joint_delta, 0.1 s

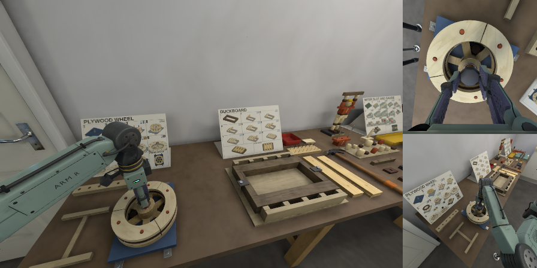R joints -82 103 70 123 -112 -99 26, 582 116 113, 0 0 -100, 95 33 0, 39. Torso joints 579. Base. Camera 245 -19 534, 85 -19 -49, -21 -98 0

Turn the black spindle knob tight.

R501496498499501496784491 B500500500
